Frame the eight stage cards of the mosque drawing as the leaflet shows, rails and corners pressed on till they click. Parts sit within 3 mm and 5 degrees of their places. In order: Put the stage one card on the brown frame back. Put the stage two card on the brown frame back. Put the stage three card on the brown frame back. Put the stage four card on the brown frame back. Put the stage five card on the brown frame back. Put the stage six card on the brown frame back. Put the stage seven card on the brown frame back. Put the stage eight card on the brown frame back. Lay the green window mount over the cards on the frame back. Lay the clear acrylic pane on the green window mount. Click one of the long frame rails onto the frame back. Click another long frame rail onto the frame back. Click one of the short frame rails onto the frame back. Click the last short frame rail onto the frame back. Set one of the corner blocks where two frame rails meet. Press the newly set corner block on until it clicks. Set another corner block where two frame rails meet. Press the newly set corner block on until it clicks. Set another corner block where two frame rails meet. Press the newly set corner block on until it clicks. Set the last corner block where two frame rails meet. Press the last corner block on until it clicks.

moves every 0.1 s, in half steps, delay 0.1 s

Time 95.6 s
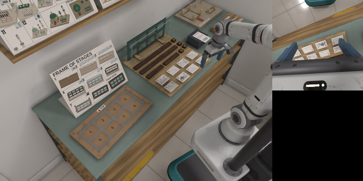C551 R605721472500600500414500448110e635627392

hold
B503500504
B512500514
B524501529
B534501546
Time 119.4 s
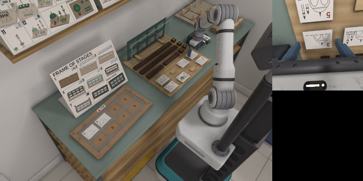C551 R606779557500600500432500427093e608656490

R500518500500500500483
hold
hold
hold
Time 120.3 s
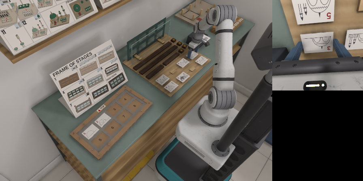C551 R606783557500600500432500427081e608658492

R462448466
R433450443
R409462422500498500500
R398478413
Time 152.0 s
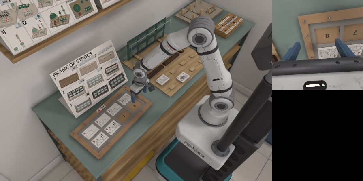C551 R511770452500600500435499424093e566638434

R592502604502504498500
R592502604
R592504604502504498500
R588506601
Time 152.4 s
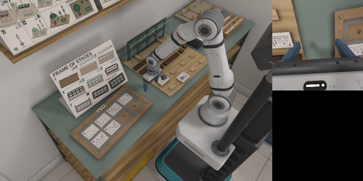C551 R529770473500600499433499426093e575636443

R581512594
R567518577
R546520555
R526516533
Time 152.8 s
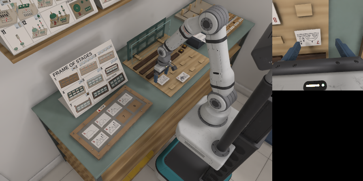C551 R545772491500600499432499427093e580637452

R510508515
hold
hold
hold
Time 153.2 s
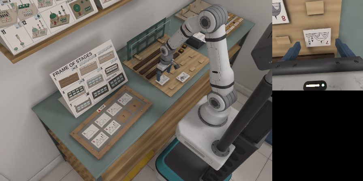C551 R548775495500600500432500426093e581638456

R500520500
R502540500
R500546500
R500534500500500500483
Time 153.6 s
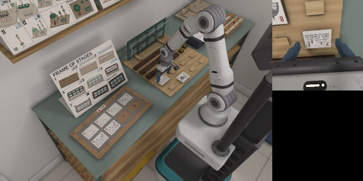C551 R548778495500600500432500426093e579640458

R500518498
hold
hold
hold
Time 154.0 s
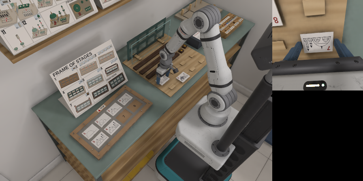C551 R548783495500600500432500426082e576642461

hold
R500496500500500500494
R498478498
R493460491
R470452465
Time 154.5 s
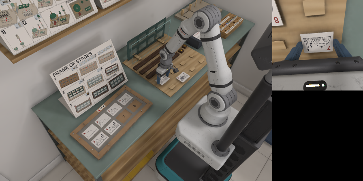C551 R548782495500600500432500426081e577642460

R445460436
R420474410500498500500
R408486398500496500500
R406494394
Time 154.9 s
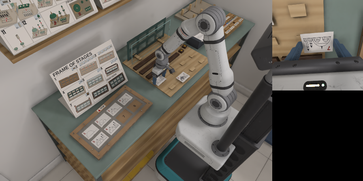C551 R538774484500600501432501426081e577637449

R403496392498496502500
R403498392498496502500
R403498392498496502500
R405500392498496500500
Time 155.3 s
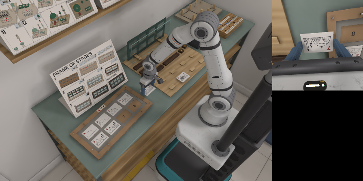C551 R520773463500600501435501424081e568638439

R406500394498496500500
R404500394498496502500
R406504394498496502500
R415516405
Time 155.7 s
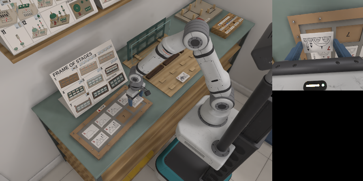C551 R501772441500600501437501423081e559642429

R429530421498498500500
R454540453
R479542478
R496528496
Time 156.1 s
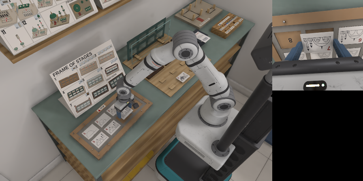C551 R487777425501600500438501422081e548648422

R500512500
hold
hold
R500508500
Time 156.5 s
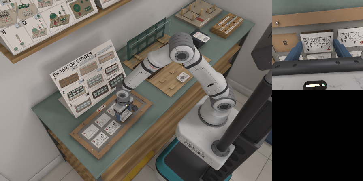C551 R487781425500600500438500422081e546650422

R500518500
R500520500
R500514500
R500506500
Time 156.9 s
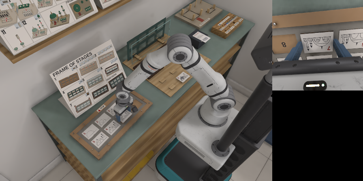C551 R487784425500600500438500422081e544652422

hold
hold
R500502500500500500510
R500502500500498500505
hold
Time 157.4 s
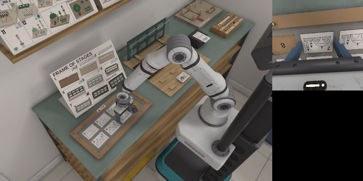C551 R487784425500600500438500422081e544652422

hold
R500490500500500500506
R500468500
R511446509
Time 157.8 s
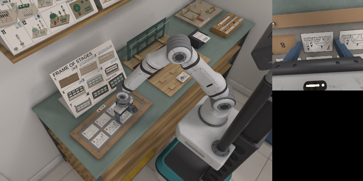C551 R487784425500600500438500421086e544652422

R533430524500502500500
R562438547
R588458571500502500500
R606480585500502500500
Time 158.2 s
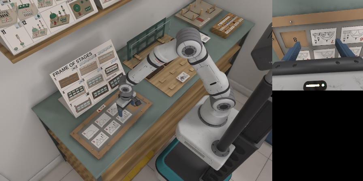C551 R493772429500600500438500422093e554644424

R612492588
R612498588502504500500
R613500590
R613502590502504498500
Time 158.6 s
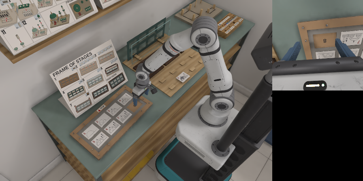C551 R514770447499600500437499423093e568637431

R615502590
R615502590500504498500
R615500590
R613500590502504500500
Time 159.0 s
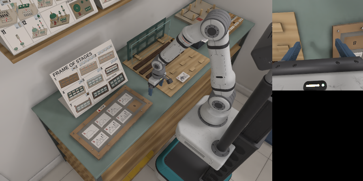C551 R536770465500600499435499424093e580633438

R615502590
R615502590502502498500
R615504592502502498500
R611508588502504498500
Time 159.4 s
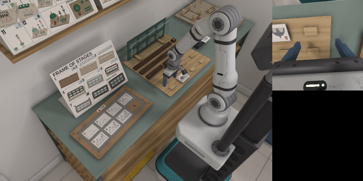C551 R561770485499600499433499426093e592632447

R604514581
R586518567
R562522549
R536516530
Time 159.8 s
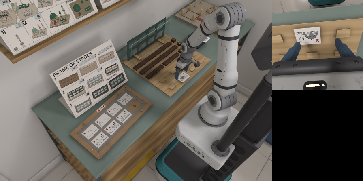C551 R579772498499600499432499427093e597634454

R513510513
R502502504
hold
hold
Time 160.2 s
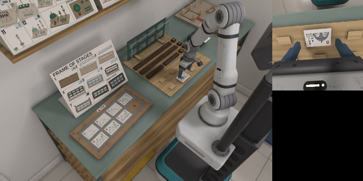C551 R583774502499600500432500427093e598635458

R500522500
R498542498
R498546498
R498532498500500500484
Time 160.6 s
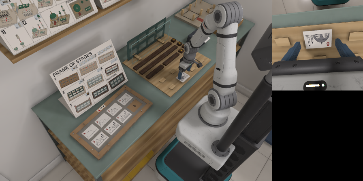C551 R583778502500600500432500427093e596637462

R500516498
hold
hold
hold
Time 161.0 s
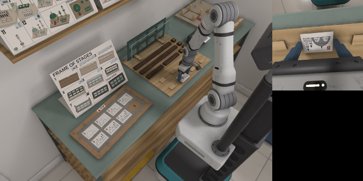C551 R583783502500600500432500427082e595639466

hold
R500496500500500500494
R498478496
R489458491
R456450469
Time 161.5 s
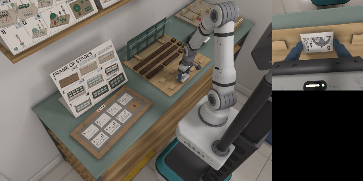C551 R582781502500600500432500427081e595638464

R422458446500498500500
R395474427
R382486419498496500500
R378494413
